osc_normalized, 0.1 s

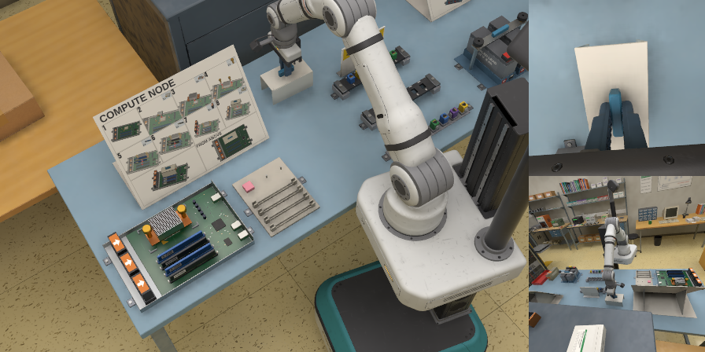R 178 -581 95, 0 0 -100, 19 -98 0, 11. Base. Camera 578 657 1558, -13 -52 -84, -94 33 -6

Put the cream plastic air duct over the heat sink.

[-0.001, 0.005, 0.101, 0.000, 0.000, 0.000, 1.00, 0.000, 0.000, 0.000]
